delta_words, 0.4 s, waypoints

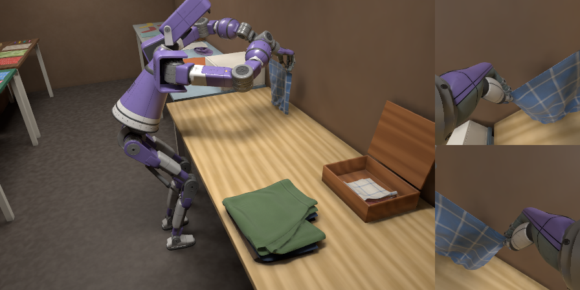R 336 537 1739, 22 97 8, 91 -23 34, 0, tips 14 43 123, 21 50 125, 5 48 126, -12 47 122. L 270 537 1952, 22 97 7, -93 23 -29, 0, tips 15 -41 125, 22 -50 126, 8 -49 126, -13 -47 122. Base. Camera 820, -3 49 87, 100 5 0

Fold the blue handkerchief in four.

R left 35 down 30 near 12 tipright 1t505530485i498480490m500489493r500500500 L left 35 down 30 near 12 tipright 1t504465482i497521490m497509495r500499500 B500500500
